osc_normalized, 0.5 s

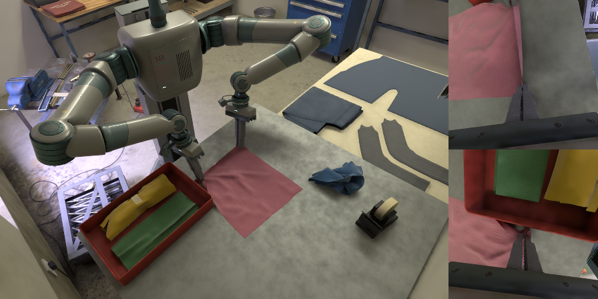R 500 -134 27, 22 12 -97, -95 -22 -25, 5. L 456 89 25, 28 -23 -93, -95 -18 -25, 2. Base. Camera 1130 -391 887, -58 35 -73, 56 83 -5

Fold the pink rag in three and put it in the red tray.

[-0.020, 0.006, 0.009, -0.024, 0.034, 0.037, 0.66, -0.016, 0.003, 0.015, 0.010, 0.051, 0.000, 0.74, 0.000, 0.000, 0.000]
